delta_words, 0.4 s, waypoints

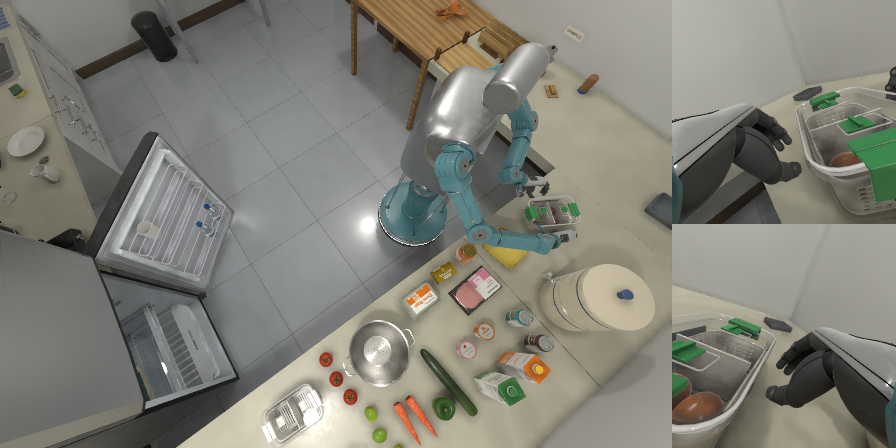R 936 1293 432, 36 84 40, 93 -37 -5, 30, tips 15 24 125, 21 69 126, 4 69 125. L 888 1291 626, 45 85 -29, -88 37 -29, 30, tips 15 -25 124, 22 -69 126, 4 -69 125. Base. Camera 1974, -5 93 36, 100 6 0

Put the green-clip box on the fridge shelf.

R left 7 down 19 away 25 cw 3t500500500i500500500m500500500 L right 8 down 21 near 23 cw 3t500500500i500500500m500501500 B500500500
